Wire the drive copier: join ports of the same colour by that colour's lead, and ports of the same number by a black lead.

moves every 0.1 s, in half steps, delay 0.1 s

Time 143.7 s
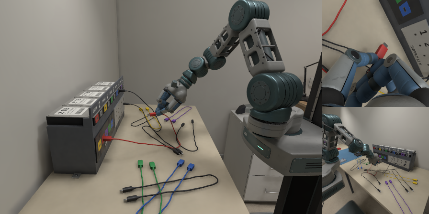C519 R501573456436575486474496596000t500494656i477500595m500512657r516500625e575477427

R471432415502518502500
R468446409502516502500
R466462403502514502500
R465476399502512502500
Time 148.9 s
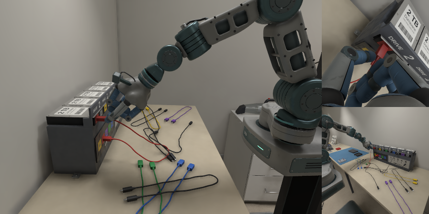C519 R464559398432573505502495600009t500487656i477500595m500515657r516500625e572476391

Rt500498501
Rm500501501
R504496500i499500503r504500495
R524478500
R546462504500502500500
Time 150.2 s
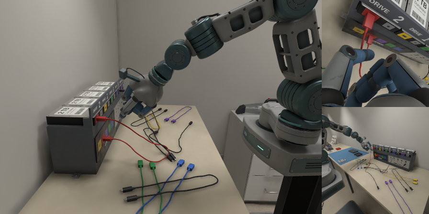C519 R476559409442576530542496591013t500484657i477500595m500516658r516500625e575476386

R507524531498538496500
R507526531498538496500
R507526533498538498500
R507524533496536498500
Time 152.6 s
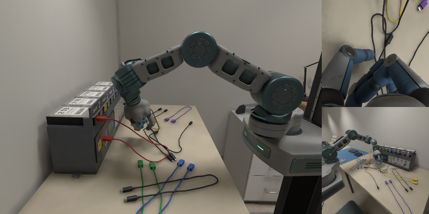C519 R487592452524586545588500453013t500484657i477500595m500516658r516500625e527508403

R503506510498510502500
hold
R500500500500500500500
hold
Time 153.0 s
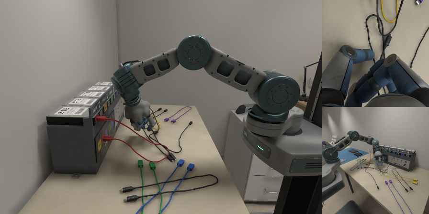C519 R488593454526587542585500447013t500484657i477500595m500516658r516500625e527508405

hold
R517508512500490500500
R536520523500480500500
R544528526500476502500
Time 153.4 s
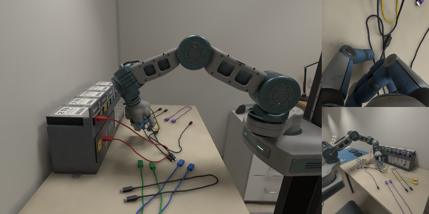C519 R490594455525587543587500451013t500484657i477500595m500516658r516500625e531507405

R538532525500480502500
R524532520500488500500
R513530515
R505520506500498500500
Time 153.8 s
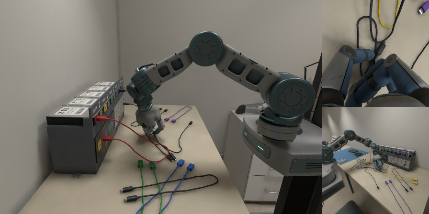C519 R497601460519587546593500462013t500484657i477500595m500516658r516500625e535506406

R502506502
hold
hold
hold
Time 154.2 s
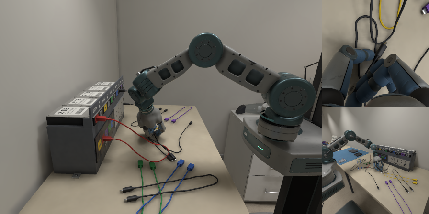C519 R497602461519587546593500463013t500484657i477500595m500516658r516500625e536507406

R500500500
Rt500511498m500489497
Rt500521490m500477486
Rm500479487
hold
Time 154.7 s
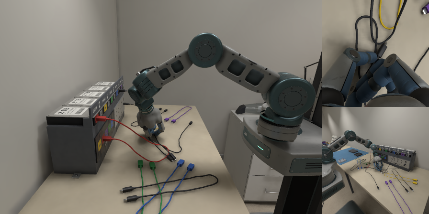C519 R497602461519587546593500463000t500492656i477500595m500511656r516500625e536507406

Rm500482488
Rt500514492
Rm500481487
hold
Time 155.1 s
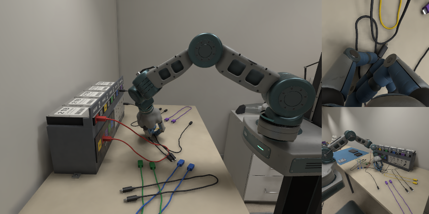C519 R497602461519587546593500463000t500492656i477500595m500511656r516500625e536507406

hold
hold
R500474496m500490494
R499450490
R499444484
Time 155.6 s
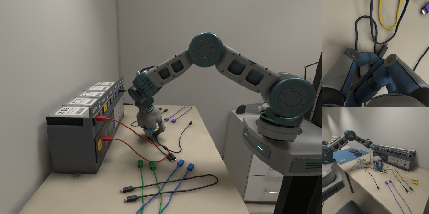C519 R497599460519587546593500463000t500493655i477500595m500512656r516500625e537504405

R499456484m500490494
R499474492
hold
R500500500m500490495
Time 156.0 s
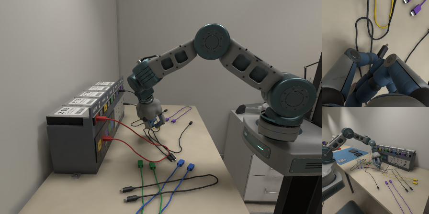C519 R497591457518587546593500463000t500494655i477500595m500513655r516500625e539501404

hold
hold
hold
R499498506502488500500
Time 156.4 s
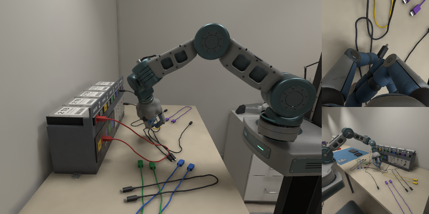C519 R497591457519587546593500463000t500494655i477500595m500513655r516500625e538501404

R501496510502476498500
R501494512504468498500
R501494514504464500500
R501494514504462500500
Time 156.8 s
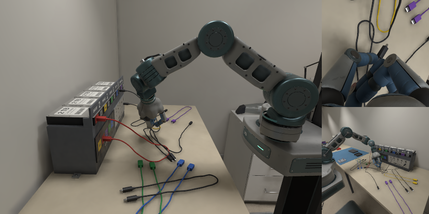C519 R497590460510586551598500480000t500494655i477500595m500513655r516500625e543497403

R501492516504460500500
R501492516506460501500
R501494516506462501500
R501494516504462500500e540484505
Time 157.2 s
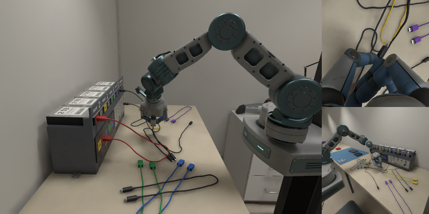C519 R496589463495584555600500509000t500494655i477500595m500513655r516500625e551493403

R500494518504462502500
R502492518504462502500
R503492516504460502500
R500494518504460502500
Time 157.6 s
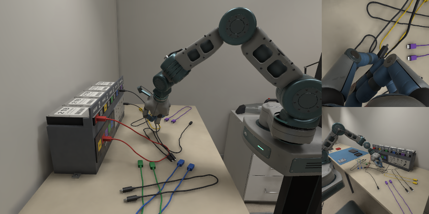C519 R496588467479582554593500537000t500494655i477500595m500513655r516500625e559489406

R500494518504462502500
R500494518504462502500
R502494518504462504500
R502492520504462504500
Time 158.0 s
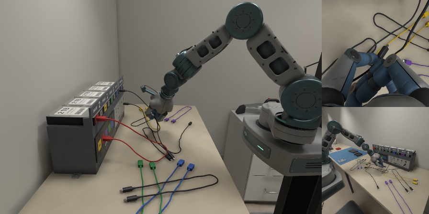C519 R496586471463580548579499562000t500494655i477500595m500513655r516500625e565486411

R500492520504462504500
R500492520502460504500
R500494522502460504500
R500494522502460504500
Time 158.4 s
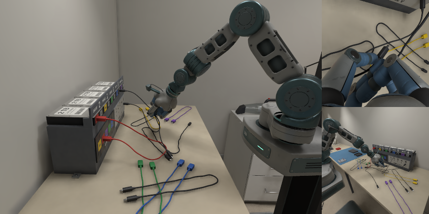C519 R496585474449577537558500581000t500494655i477500595m500513655r516500625e570484418

R500494520502462504500e518510542
R500494520502462504500e516516544
R500494522502460504500
R500496524500460504500
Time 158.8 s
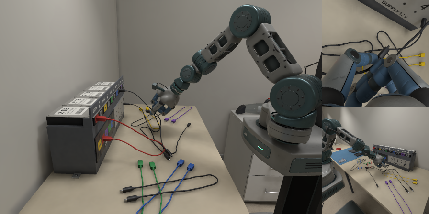C519 R495583478438575522533499594000t500494655i477500595m500513655r516500625e573487427

R494494522499460506500e493516562
R478496520499462506500
R458498518500468504500
R443502511500478502500
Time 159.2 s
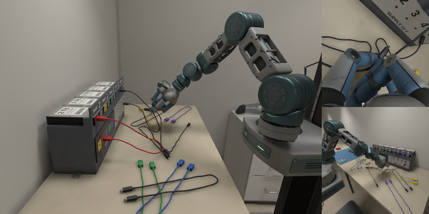C519 R492582482432573504505499600000t500494655i477500595m500513655r516500625e569491439

R431502506
R428504502
R432502502500500500500
R437502507
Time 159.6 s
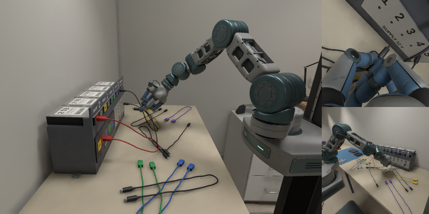C519 R478583483432573499498500600000t500494655i477500595m500513655r516500625e560496443

R447502513500500502500
R466502523
R487498529
R498498522
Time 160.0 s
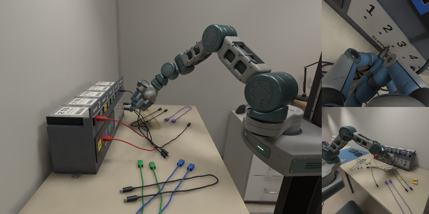C519 R468583487431573499498500600000t500494655i477500595m500513655r516500625e555499447

hold
hold
hold
R496504504504488496500e493516511
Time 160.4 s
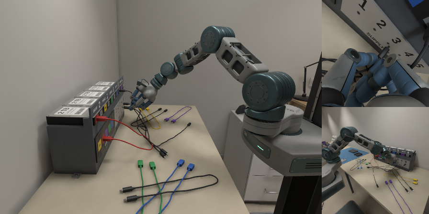C519 R468583489431572499498500600000t500494655i477500595m500513655r516500625e554499448

R490510505507478491500
R485512507505482492500
R488508505
R494504501
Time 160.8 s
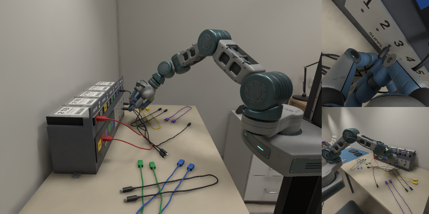C519 R466585490435575494487497599000t500494655i477500595m500513655r516500625e551503451

hold
hold
hold
R498500500m500478486
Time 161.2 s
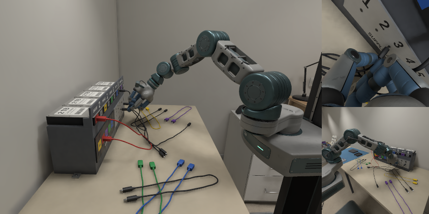C519 R465585490435575494487497599000t500494655i477500595m500513655r516500625e551503451

R494498499
R490498499
R484500497
R478500494m500477485
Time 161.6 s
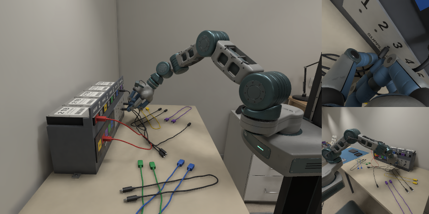C519 R465585490435575494487497599000t500494655i477500595m500513655r516500625e550503451

R475500492
hold
R485500493
hold
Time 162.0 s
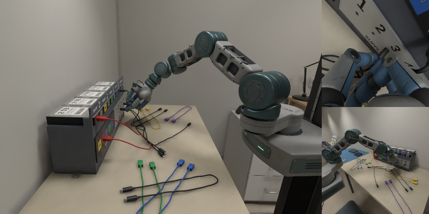C519 R463585490435575494488497599000t500494655i477500595m500513655r516500625e549504451

R487498491500498500500
R489498493t500505497i500500501r502500497
R498498496m500486491
R508498499
R510498501t500505497m500486492r502500498
hold
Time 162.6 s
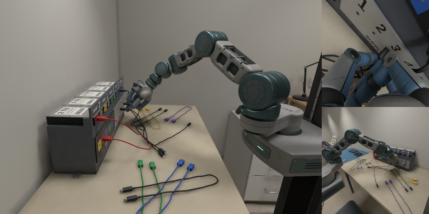C519 R464585489434575494487497599001t500494655i477500595m500513655r516500625e550503451

hold
hold
Rt500498500m500498500
hold
Rt500498500m500500501
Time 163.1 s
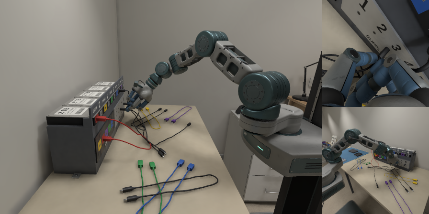C519 R464585490434575494487497599002t500492655i477500595m500513656r516500625e550503452

Rt500497501m500502501
Rt500497501
Rt500497501m500502501
Rt500497501m500502501
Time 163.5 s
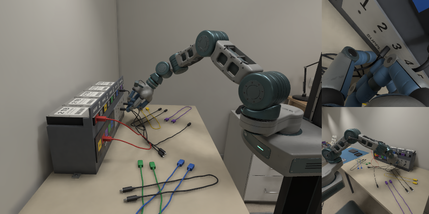C519 R464585490434575494487497599007t500488656i477500595m500514656r516500625e551503451

Rt500497501
Rt500497501
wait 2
R530490507t500499500i499500503r504500495
R563482512
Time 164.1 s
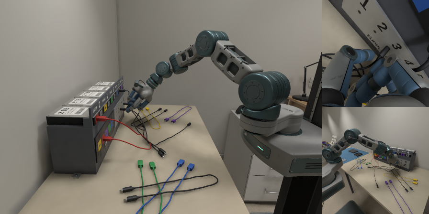C519 R466584490435575494487497599011t500485657i477500595m500515657r516500625e552502451

R591478510
R600482503500502500500e564472483
R593492498498512500500
R575498492498524498500
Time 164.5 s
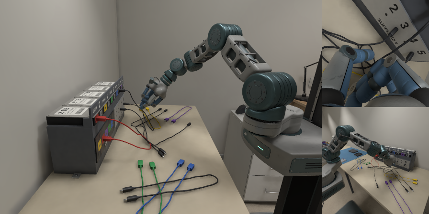C519 R486580491434575496491497600012t500484657i477500595m500515657r516500625e564496448

R553504493498534498500
R535508489500538498500
R529508488500538498500
R527508490500538498500
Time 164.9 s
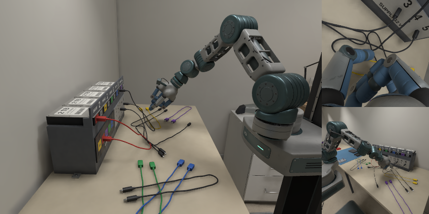C519 R495582490436575513517498598012t500484657i477500595m500515657r516500625e570489438

R527508490500540500500
R527508488500540500500
R525508488500538498500
R525508490498538498500
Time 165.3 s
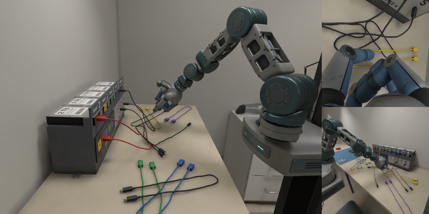C519 R501583488442575530544498590012t500484657i477500595m500515657r516500625e572485429

R525508492498540500500
R525508490500540500500
R525508490500538498500
R525508490500538498500e493500465
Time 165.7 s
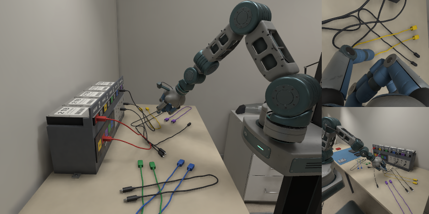C519 R507585487453576545568499573012t500484657i477500595m500515657r516500625e571483421

R525508490500540498500
R523508490500540500500
R523510492500540500500
R525510492500540498500
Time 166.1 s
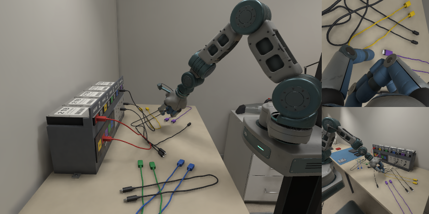C519 R513587485467576556586499551012t500484657i477500595m500515657r516500625e568483416

R525508490500538498500
R523508492500538500500
R523510494498540500500
R523510492498540500500
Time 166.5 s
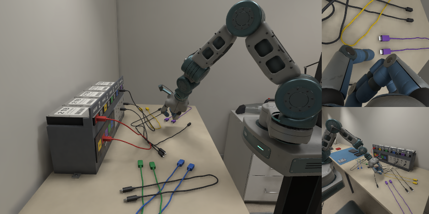C519 R518589484485576563597500524012t500484657i477500595m500515657r516500625e563485412

R523508492500540500500
R525508494500538500500
R524508496500538498500
R525508494500540498500
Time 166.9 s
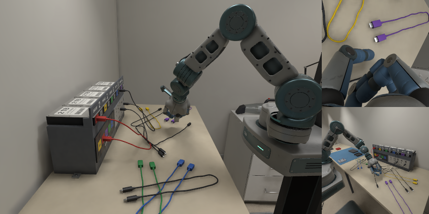C519 R524590482503577564600500496012t500484657i477500595m500515657r516500625e557489411

R523508494500540500500
R525508494500538500500
R524508496500536500500
R520508496500536500500
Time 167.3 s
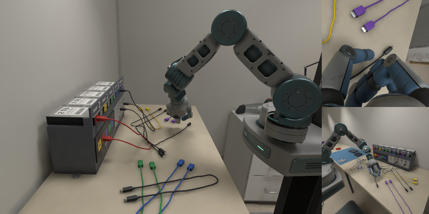C519 R530592481521577561595500468012t500484657i477500595m500515657r516500625e552492411

R518508498500530500500
R512504499500520500500
R508502499500510500500
hold
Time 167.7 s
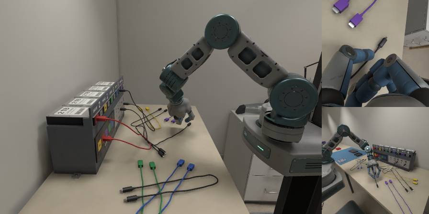C519 R533593480530577557588500453012t500484657i477500595m500515657r516500625e549494413

hold
hold
R513514517498502500500
R523528534e500520526
R527538540500504500500e497524532
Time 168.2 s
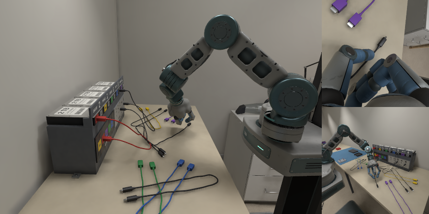C519 R535595482531577556588500452012t500484657i477500595m500515657r516500625e549496416

R523538530500502500500
R516536521
R509530515500500500500
R503518506
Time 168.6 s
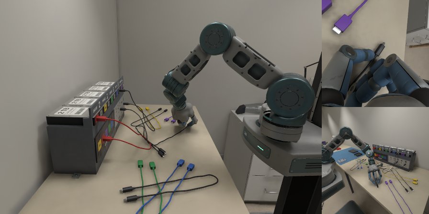C519 R539603488532577555587499451012t500484657i477500595m500515657r516500625e547500421

Rt500499501
Rm500502502
Rt500497502
Rt500509499m500489497
Rt500525488m500477486
R502508500
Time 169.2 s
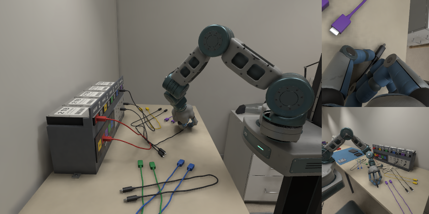C519 R539603489532576556587500451003t500489657i477500595m500511656r516500625e547500421

hold
hold
hold
Rm500482488
hold
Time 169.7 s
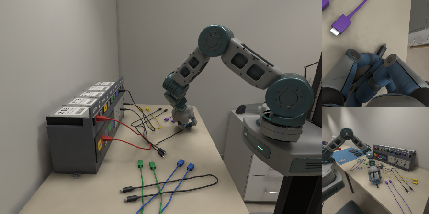C519 R539604489532577556587500451000t500495655i477500595m500509655r516500625e547500421

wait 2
R500480496
R499458492
R493448489
R493458487
